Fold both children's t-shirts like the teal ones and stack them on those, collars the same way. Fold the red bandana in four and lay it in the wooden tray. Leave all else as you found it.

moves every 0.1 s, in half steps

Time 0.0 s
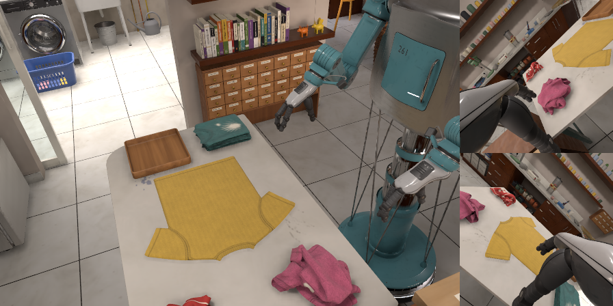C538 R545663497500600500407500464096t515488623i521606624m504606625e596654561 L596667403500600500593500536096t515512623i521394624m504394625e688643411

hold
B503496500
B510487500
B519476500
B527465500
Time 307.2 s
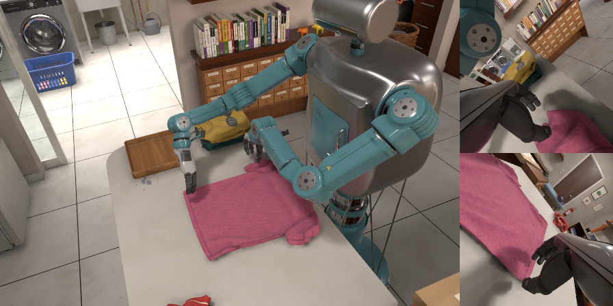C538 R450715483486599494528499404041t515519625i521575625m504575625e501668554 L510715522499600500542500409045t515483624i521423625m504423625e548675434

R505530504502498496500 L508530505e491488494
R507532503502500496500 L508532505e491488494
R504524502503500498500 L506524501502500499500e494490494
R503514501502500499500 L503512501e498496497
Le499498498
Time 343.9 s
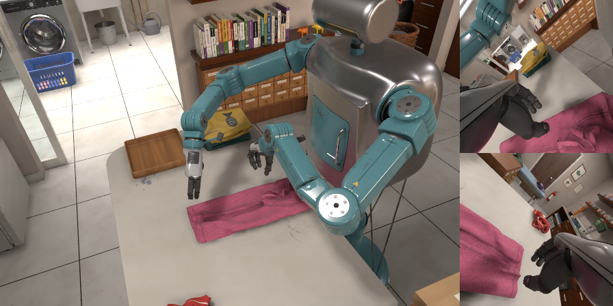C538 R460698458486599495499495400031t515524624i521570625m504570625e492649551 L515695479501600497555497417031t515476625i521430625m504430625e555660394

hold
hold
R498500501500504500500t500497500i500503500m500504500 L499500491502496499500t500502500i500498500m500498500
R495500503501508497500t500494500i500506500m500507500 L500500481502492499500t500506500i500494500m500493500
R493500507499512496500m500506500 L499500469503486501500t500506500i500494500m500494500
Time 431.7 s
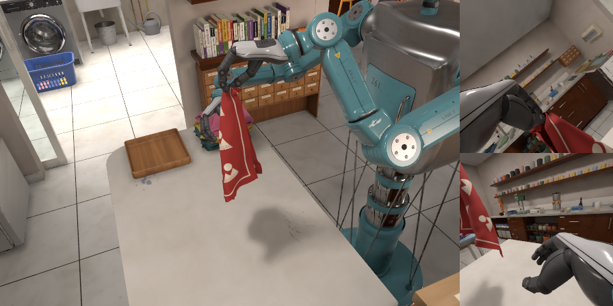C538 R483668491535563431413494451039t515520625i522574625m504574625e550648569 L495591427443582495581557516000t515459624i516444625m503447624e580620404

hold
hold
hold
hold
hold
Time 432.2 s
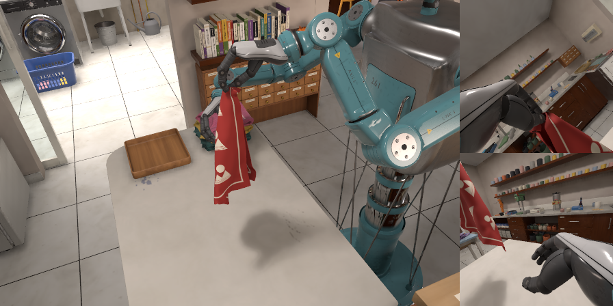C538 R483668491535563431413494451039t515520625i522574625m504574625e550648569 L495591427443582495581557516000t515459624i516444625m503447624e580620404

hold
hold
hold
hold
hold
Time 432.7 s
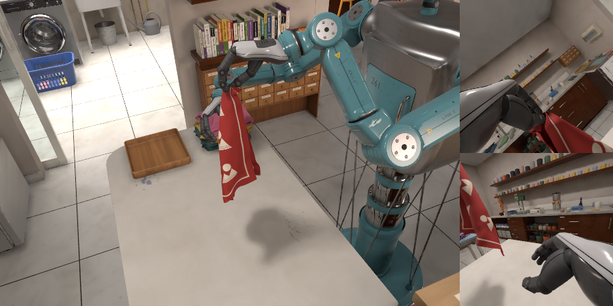C538 R483668491535563431413494451039t515520625i522574625m504574625e550648569 L495591427443582495581557516000t515459624i516444625m503447624e580620404

hold
hold
hold
hold
hold
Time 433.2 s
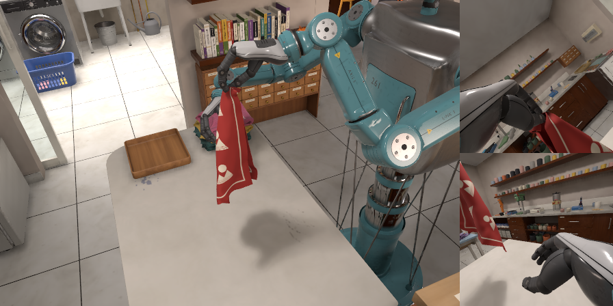C538 R483668491535563431413494451039t515520625i522574625m504574625e550648569 L495591427443582495581557516000t515459624i516444625m503447624e580620404

hold
hold
hold
hold
hold
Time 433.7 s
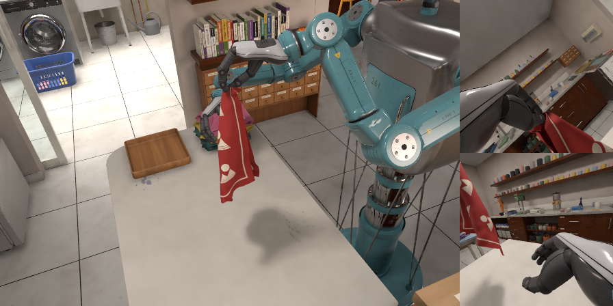C538 R483668491535563431413494451039t515520625i522574625m504574625e550648569 L495591427443582495581557516000t515459624i516444625m503447624e580620404

hold
hold
hold
hold
hold
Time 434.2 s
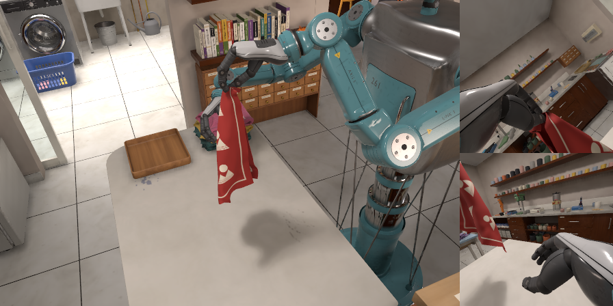C538 R483668491535563431413494451039t515520625i522574625m504574625e550648569 L495591427443582495581557516000t515459624i516444625m503447624e580620404

hold
hold
hold
hold
hold
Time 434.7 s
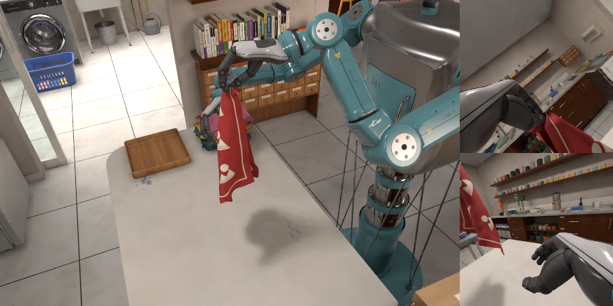C538 R483668491535563431413494451039t515520625i522574625m504574625e550648569 L495591427443582495581557516000t515459624i516444625m503447624e580620404

hold
hold
hold
hold
hold
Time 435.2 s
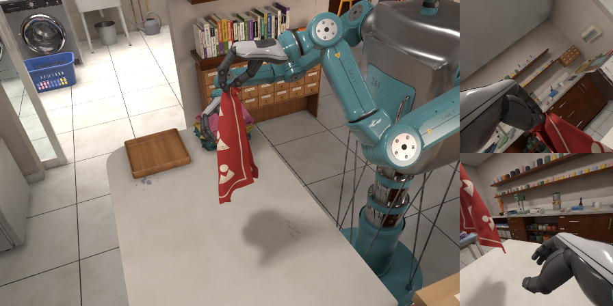C538 R483668491535563431413494451039t515520625i522574625m504574625e550648569 L495591427443582495581557516000t515459624i516444625m503447624e580620404

hold
hold
R503498498499504498500
R507494493496508498500t500494500i500506500m500506500
R511492488492514495500t500488500i500511500m500511500
R515490483490518495500m500510500
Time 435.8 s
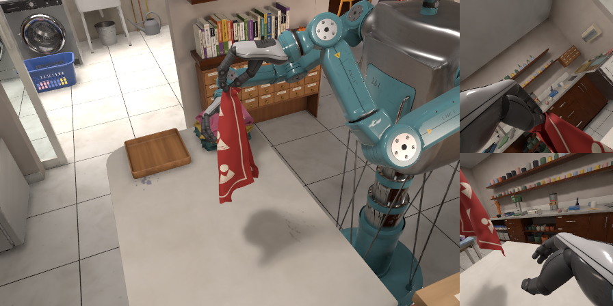C538 R484667489532561427410495456050t515515625i522580625m504580626e552650571 L495591427443582495581557516000t515459624i516444625m503447624e580620404

R520488480488522493500
R524484475486526493500
R526484474484528494500
R527484473482528495500
R527482473482528495500
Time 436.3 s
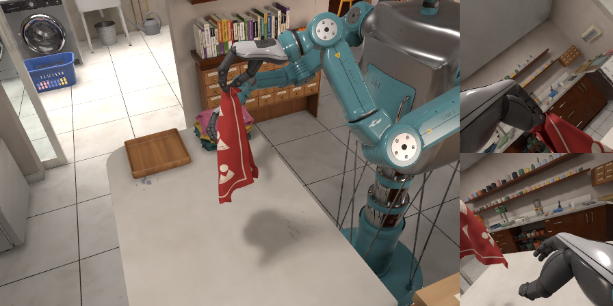C538 R490663483517549415402496479062t515508625i522585625m504585625e561656574 L495591427443582495581557516000t515459624i516444625m503447624e580620404

R528482470482530495500
R526482471481530496500
R526484471482530498500
R526484471483530499500
R528484470481530500500
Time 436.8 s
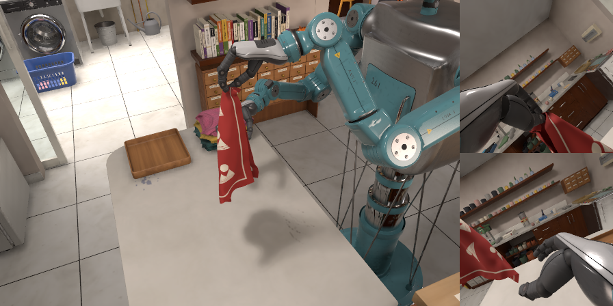C538 R496657475494534406400498506062t515508625i522585625m504585625e576669562 L495591427443582495581557516000t515459624i516444625m503447624e580620404

R526484471481528500500e571536422
R526484474484528501500e566524429
R522486476487526502500e556516440
R519490478488522503500e548508449
R515492483489516502500e537504462
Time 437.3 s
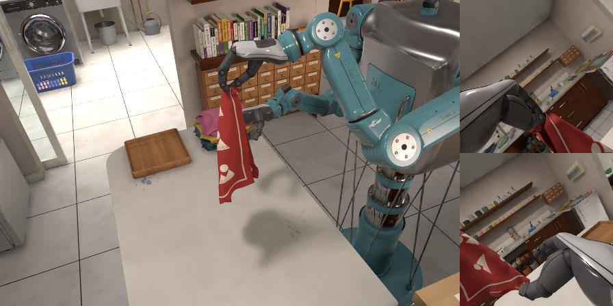C538 R501653469471520407405500530062t515508625i522585625m504585625e592675545 L495591427443582495581557516000t515459624i516444625m503447624e580620404

R511494488494510502500e526502471
Re513502484
R501498497498502501500
hold
hold
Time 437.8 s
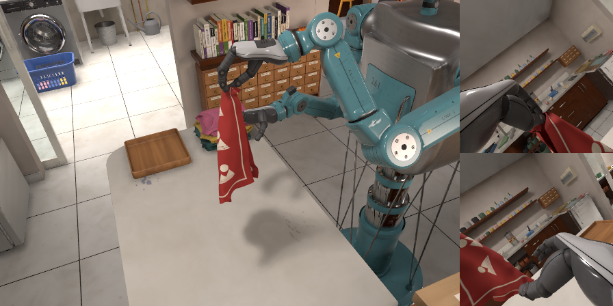C538 R503652467466517407406500534062t515508625i522585625m504585625e596675540 L495591427443582495581557516000t515459624i516444625m503447624e580620404

hold
R496502491e489498502
R491502479e482496498
R486504468e473494489
R484504460e470494484
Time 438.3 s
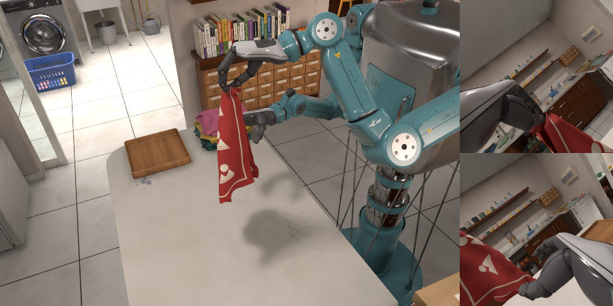C538 R501652463466517407406500534062t515508625i522585625m504585626e593675540 L495591427443582495581557516000t515459624i516444625m503447624e580620404

R482504454e466492481
R482504454e467490479
R482504454502500499500e467488479
R483504456e468488480
R486504464e473490484
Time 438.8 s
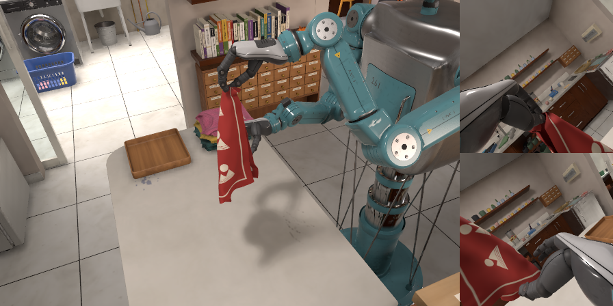C538 R496654451466517408406500534062t515508625i522585625m504585625e584672534 L495591427443582495581557516000t515459624i516444625m503447624e580620404

R491502475e481492489
R494500487e490496495
Re496498498
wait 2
Rt501502500i499498500m500499500
Rt501509499i499494500m500497499
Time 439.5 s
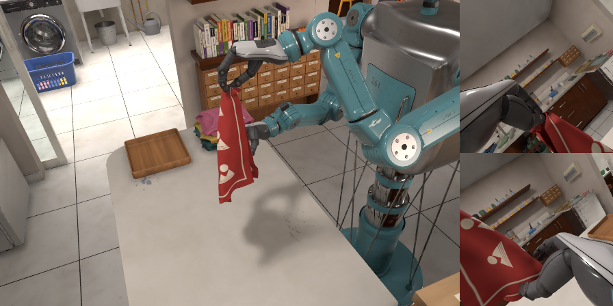C538 R495654448466518408406500534062t515508625i521585625m504585626e582671532 L495591427443582495581557516000t515459624i516444625m503447624e580620404

Rt500502500i500498500m500499500
Rt500509500i500494500m500496500
Rt500501500i500498500m500498500
Rt500503500i500498500m500499500
Rt500498500m500498500
hold
Rt500502500i500497500m500495500
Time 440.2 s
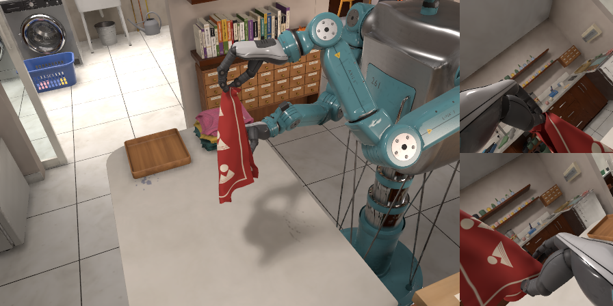C538 R495654448466518408406500534050t515515624i521579625m504580625e582671533 L495591427443582495581557516000t515459624i516444625m503447624e580620404

Rt500504500m500499500
Rt501512498i500493499m500498499
Rt500502500i500499500m500499500
Rt500508499i500494500m500495500
Rt499498501i500499501m500499501
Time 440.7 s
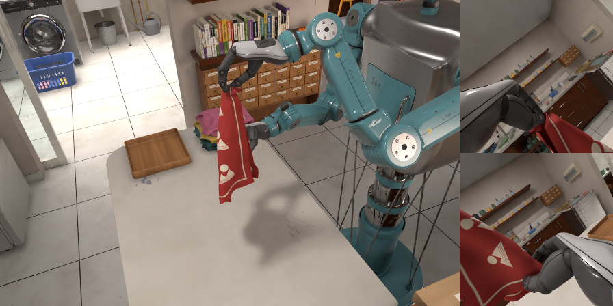C538 R495654448466518408406500534038t516522624i521574625m504576625e582671533 L495591427443582495581557516000t515459624i516444625m503447624e580620404

Rt499500500i500499500
Rt500507499i500495499m500497499
Rt501517496i500489497m500493498
Rt502523493i500485496m500491497
Rt502522492i499485496m500491498
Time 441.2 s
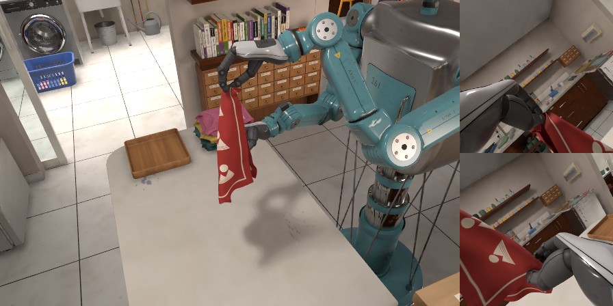C538 R495654448466518408406500534013t516537621i521562623m504569624e582671533 L495591427443582495581557516000t515459624i516444625m503447624e580620404

Rt502515495m500493499
Rt501510497i500492498m500494499
Rt501511496i500490497m500495499
Rt502512495i500488496m500495499
Rt501513495i499487496m500495500
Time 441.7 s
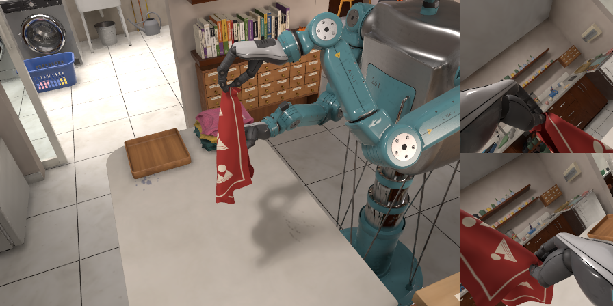C538 R495654448466518408406500534000t517545619i521558623m504560622e582671533 L495591427443582495581557516000t515459624i516444625m503447624e580620404

Rt501514494i499486495m500496500
Rt502515494i499485495m500496500
Rt502516493i500484494m500495499
Rt502517493
Rt502518492i499483493m501495498
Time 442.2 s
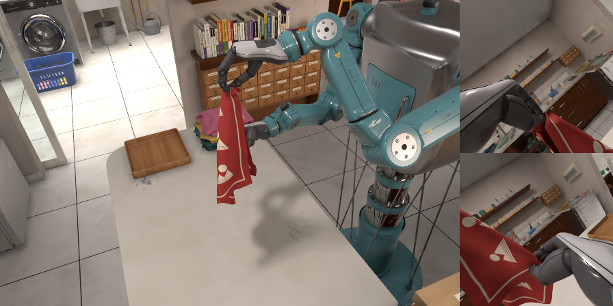C538 R495654448466518408406500534000t517546621i522558624m504556623e582671533 L495591427443582495581557516000t515459624i516444625m503447624e580620404

Ri498482493
Rt502518491m500495498
Rt502518491
Rt502519491i500481492
hold
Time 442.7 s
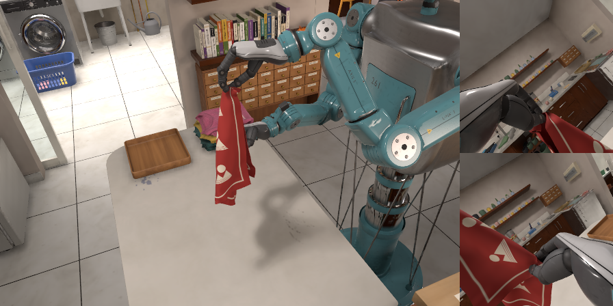C538 R495654448466518408406500534000t516546621i519558625m504555623e582671533 L495591427443582495581557516000t515459624i516444625m503447624e580620404

Rm501495498
hold
hold
Rt503520490i501480492
hold
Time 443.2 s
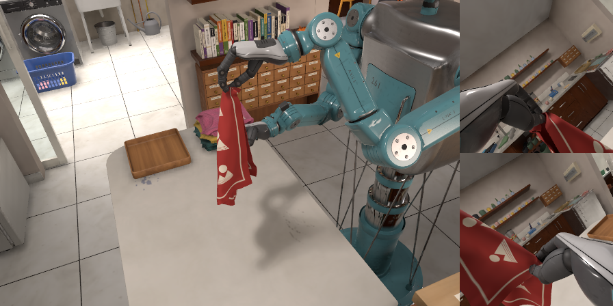C538 R495654448466518408406500534000t516546621i519558625m504555623e582671533 L495591427443582495581557516000t515459624i516444625m503447624e580620404

hold
hold
Rm500494498
hold
hold
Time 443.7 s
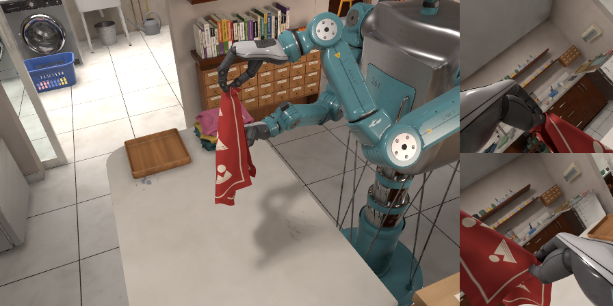C538 R495654448466518408406500534000t516545622i520557625m504555624e582671533 L495591427443582495581557516000t515459624i516444625m503447624e580620404

Rt502521489i500480491
hold
hold
hold
hold
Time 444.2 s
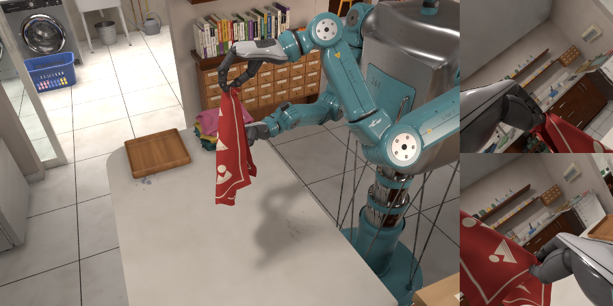C538 R495654448466518408406500534000t516545622i519557625m504554624e582671533 L495591427443582495581557516000t515459624i516444625m503447624e580620404

hold
R498498504503498501500 L501502497
R495498510507496503500e476498525 L501504494502500499500e505496485
R491496515509494503500e468496535 L502508492e509494477
R489494519512494504500e466492539 L501510487503502498500e510498479
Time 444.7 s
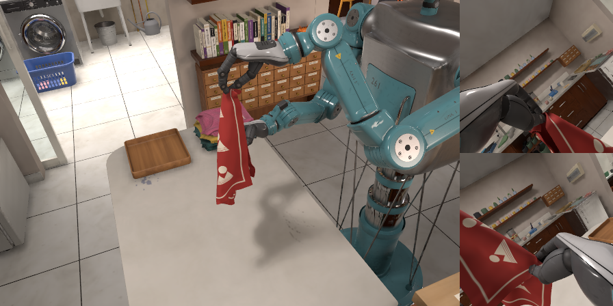C538 R494654450468521408405497532000t516545622i519557625m504554624e578671537 L495591426444583496581556516000t515459624i516444625m503447624e581620401

R485490524516492506500 L501512487e511506483
R483490528520490509500 L502516484504502499500
R480486532523490509500 L502520484506502498500
R479484533524488508500 L501522480505502497500
R479482533525488510500 L503524479505502497500
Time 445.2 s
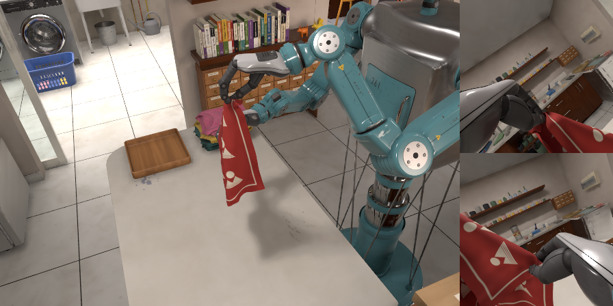C538 R490651457474535410404485523000t516545622i519557625m504554624e566665549 L496596422445584500582554517000t515459624i516444625m503447624e584623398

R479480533525486510500 L502526482505502497500
R479480533525486510500 L503528483506500498500
R478478531527488511500 L502528484506500498500
R479476530528488510500 L500530486507502496500
R480474528527488509500 L501532487507502496500
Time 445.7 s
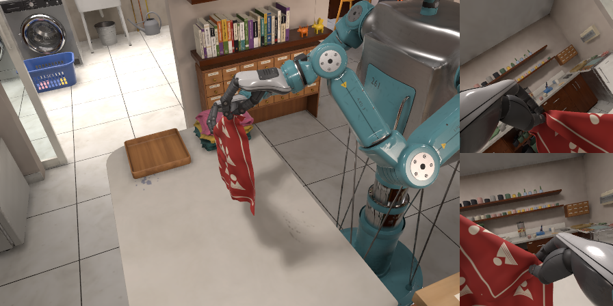C538 R484646465479554418404472506000t516545622i519557625m504554624e553654562 L497603417447585506584551519000t515459624i516444625m503447624e587628395

R481472526525486510500 L501534490505502497500
R480472525525486510500e463440534 L501534490506502498500
R482472524527488511500t503521490e465438530 L499534491506502498500
R481472522527488511500e469442522 L500536493505502497500
R482470519527488509500 L499538496505502497500
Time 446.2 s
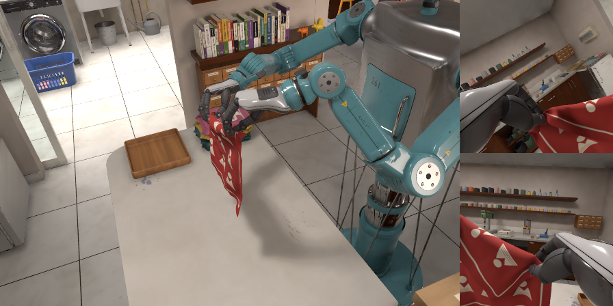C538 R479640472481570431408463488000t516546622i519557625m504554624e543639570 L497613415449586511585548520000t515459624i516444625m503447624e591633394

R482468516527486509500 L498538497506502498500
R485468514527486509500 L499538498506502498500
R486470512524488508500 L497538499505500497500
R488472510523490509500t503521489 L497534502505500497500
R488474508522490507500 L496532505505502497500
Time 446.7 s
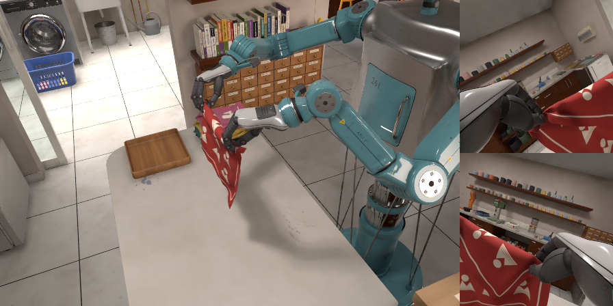C538 R475632476482582446413461469000t516546622i519557625m504555624e537627571 L496622415451586516587545521000t515459624i516444625m503447624e594639395

R490478507519492507500 L498526504
R493482504513492506500 L498522504503502498500
R497488502510494505500 L498518504
R497490502508496505500 L499512503
R497494499 L500506500
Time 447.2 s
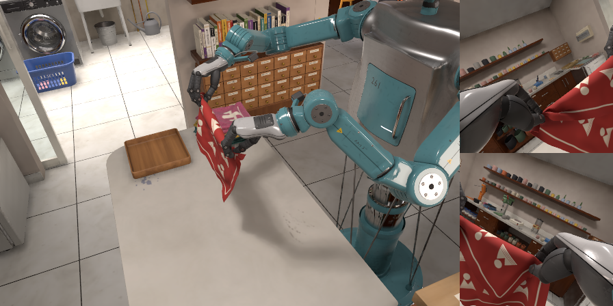C538 R473628478480588456417461459000t516546622i519557625m504555624e535621570 L496628416453586519588543521000t515459624i516444625m503447624e595641396

hold
hold
L500500500
hold
hold
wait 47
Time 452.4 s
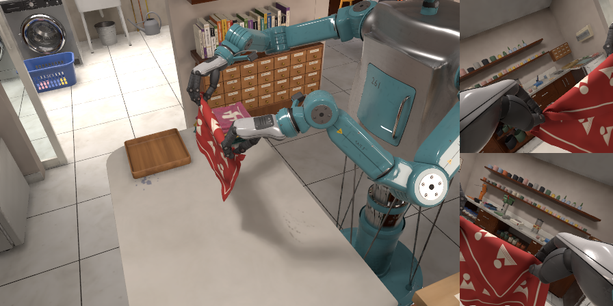C538 R473628478480588456418461459000t516546622i519557625m504555624e535621569 L496628416453586519588543521000t515459624i516444625m503447624e596641396

R498502497 L499504498500498500500
R496504493500498500500 L498506494
R492508491 L497510492502496499500
R491510489501496502500 L496512491
R488512486501496502500 L496514491500494500500
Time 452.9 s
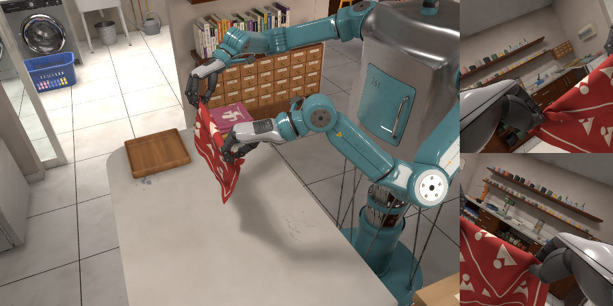C538 R471630476481588456419461457000t516546622i519557625m504555624e535621568 L495630415453586518587543524000t514459624i516444625m503447624e596642396

R486514485501496502500 L497516488499494498500
R485516484499496503500 L496518486499492498500
R484518482499494503500 L495522484499492498500
R482522480501494502500 L495526484499492498500
R481524479501494502500 L495530484499492498500
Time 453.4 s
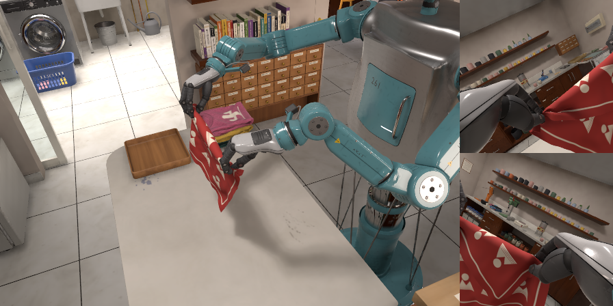C538 R467635471481588455421460453000t516546622i519557625m504555624e534623563 L494636410453587514586542529000t514459624i516444625m503447624e597644397

R480528477501494502500 L496534486499490498500
R479530478499494503500 L497536488500490500500
R480532480501492502500 L498538489497490499500
R481536482501492502500 L497540492497490499500
R480536484501494502500 L497542495499490498500
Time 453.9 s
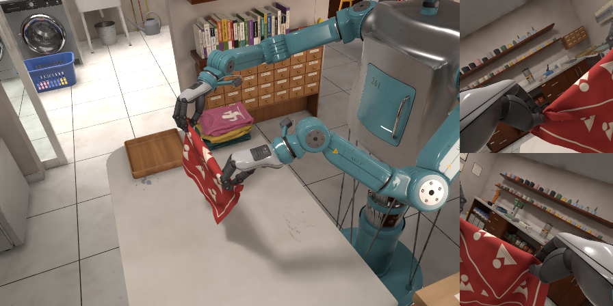C538 R462643465483588455425459448000t516546622i519557625m504555624e533624556 L493646407453588509583541536000t514459624i516444625m503447624e599648399

R482540483501494502500 L499544496499490498500
R482542483504492502500 L499544496496490498500
R483544485504492502500 L501546497496490498500
R484544487 L499544498
R486544490503496501500 L501544502499496498500
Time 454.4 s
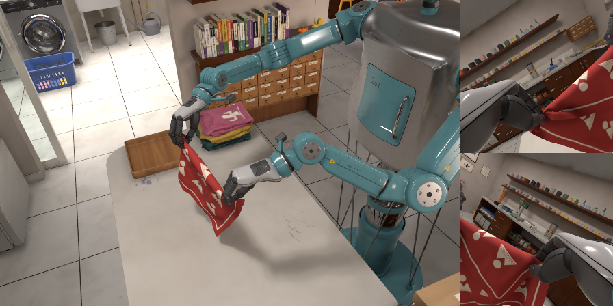C538 R457655461485589456429459443000t516546622i519557625m504555624e533626547 L493658406454589503581541542000t514459624i516444625m503447624e602652402

R492542495 L505542504499496498500e512512504
R500542500503498501500 L513542508498498497500
R510542505503500501500 L521538515
R519542511 L528538520499500498500
R526540519503502501500e508522538 L534538523499498498500
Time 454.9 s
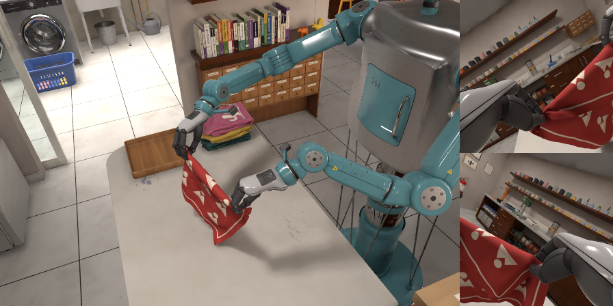C538 R460666463485589458430460441000t516546622i519557625m504555624e535630546 L498668410455589502581540542000t514459624i516444625m503447624e607657404

R534542523e511522546 L535538525
R538542525 L535538525501500497500
R538540525502500499500 L534536523501500497500
R537538524 L533536521498498497500
R534536523503500501500 L530536521
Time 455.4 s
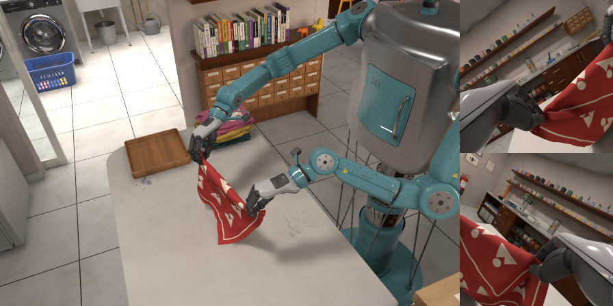C538 R469676469484590460429461441000t516546622i519557625m504555624e539637557 L507678416457590500582538543000t514459624i516444625m503447624e615664407

R533538521503500501500 L530536521
R535538520 L533536521499500498500
R535536520503502501500 L533534521
R533534521 L533532521499498498500
R534536523503500501500 L531532522499498498500
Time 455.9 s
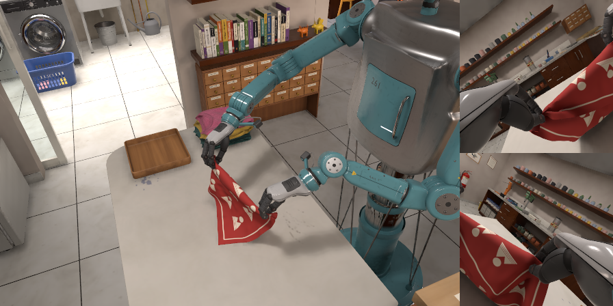C538 R478686475483591462429462441000t516546622i519557625m504555624e545644565 L515687422458591499582538544000t514459624i516444625m503447624e623669411

R534536523 L531534522498500497500
R536536522502500499500 L533534521e529510507
R536534522503502501500 L533534521499500498500e532510508
R536534522 L533534521499498498500e531510511
R536536522503500501500 L533534521
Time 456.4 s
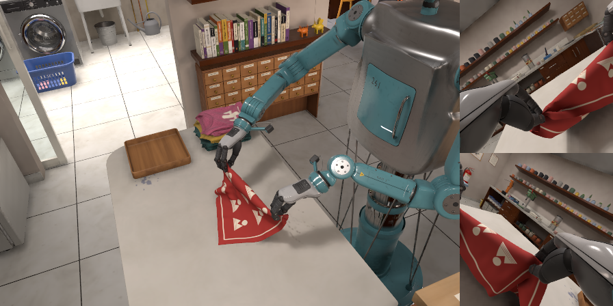C538 R487695481482591464429463441000t516546622i519557625m504555624e552650572 L524696428460592498582537543000t514459624i516444625m503447624e631672414

R533536521 L533534521499498498500
R533536521503500501500 L531534522498500497500
R535536520503502501500 L530534521498500497500
R535536520504502499500 L532534520
R534536519 L532534520499498498500
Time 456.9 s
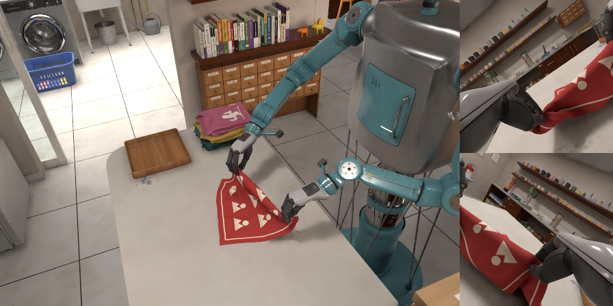C538 R496704487482592466428464440000t516546622i519557625m504555624e561655576 L532705433462592497583536543000t514459624i516444625m503447624e639674418

R532534520 L530532521
R530532521503500501500 L528532520499498498500
R526530519 L526530519498500497500
R524528515503502501500 L524526515
R523526514 L522524512
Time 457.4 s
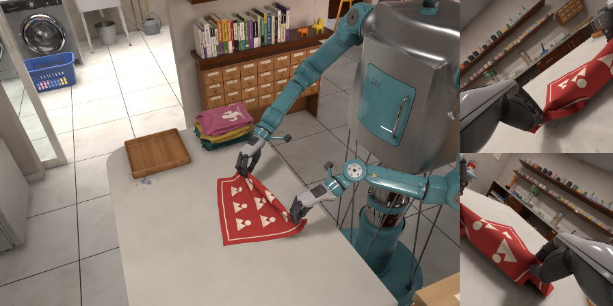C538 R503712492481593468428465440000t516546622i519557625m504555624e568659580 L539713438463593495583535543000t514459624i516444625m503447624e645675423

R522522512502500499500 L519522511501498497500
R519520511502500499500 L518520512e509502503
R514518510 L514516510e505500497
R513514508 L512514507e502498492
R510512505503500501500 L509510506499500498500e501498490
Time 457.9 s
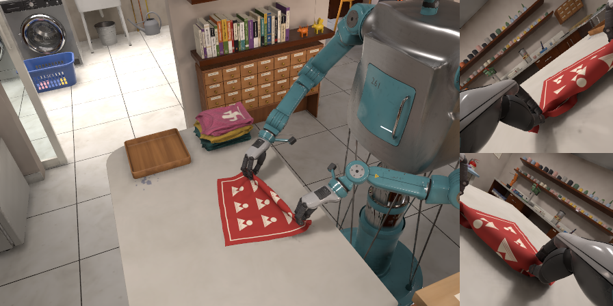C538 R507717494482593469428466440000t516546622i519557625m504555624e573660581 L543717441464593495583534544000t514459624i516444625m503447624e648675423

R508510505 L508508505e498498489
R504504502 Le497500492
hold
hold
hold
